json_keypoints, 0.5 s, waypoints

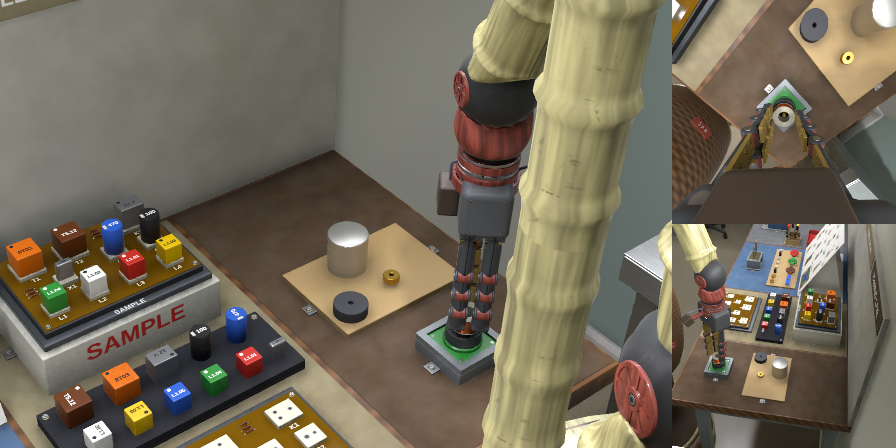R 426 -22 921, 0 0 -100, 92 -38 0, 33. Camera -397 452 1744, 74 -28 -61, -33 -94 3
{"arm": {"points": [426.3, -22.7, 1040.7, 401.4, -12.3, 920.8, 450.7, -32.6, 920.6]}}

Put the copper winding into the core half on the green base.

{"arm": {"points": [427.8, -21.7, 1036.5, 403.9, -11.7, 916.7, 450.4, -31.6, 916.4]}}
